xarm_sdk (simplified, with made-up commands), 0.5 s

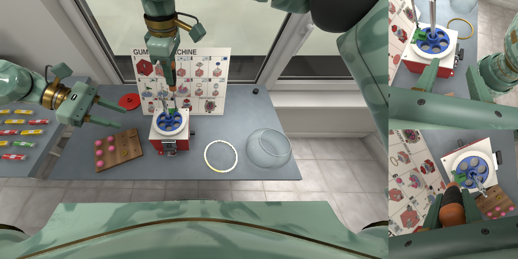R 499 68 294, 1 1 -100, -99 17 -1, 29. L 389 226 236, -2 -80 -60, -100 2 0, 46. Base. Head 0 60. Camera 157 0 556, 50 0 -86, -1 -100 0
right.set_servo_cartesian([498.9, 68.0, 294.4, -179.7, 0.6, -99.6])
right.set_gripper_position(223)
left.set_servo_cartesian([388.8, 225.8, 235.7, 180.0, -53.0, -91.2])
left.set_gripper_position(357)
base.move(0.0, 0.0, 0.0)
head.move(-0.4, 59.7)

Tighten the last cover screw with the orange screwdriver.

right.set_servo_cartesian([496.5, 68.2, 291.8, -180.4, 0.3, -163.8])
right.set_gripper_position(147)
left.set_servo_cartesian([389.2, 226.0, 235.5, 179.9, -53.0, -91.2])
base.move(0.2, -0.2, 0.0)
